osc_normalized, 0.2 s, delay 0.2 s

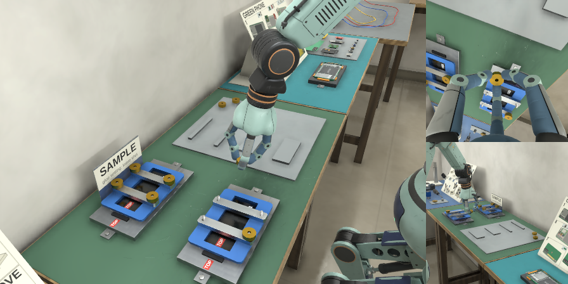R 383 226 85, 19 8 -98, -96 22 -17, 21, tips 0 -18 146, 15 9 146, -16 9 146. Base. Camera 137 805 554, 40 -73 -56, -88 -47 -2

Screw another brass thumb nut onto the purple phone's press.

[0.025, 0.194, -0.012, -0.078, 0.084, 0.390, 0.92, 0.000, 0.000, 0.000, 0.000, 0.000, 0.000, 0.000, 0.000, 0.000, 0.000, 0.000, 0.000]
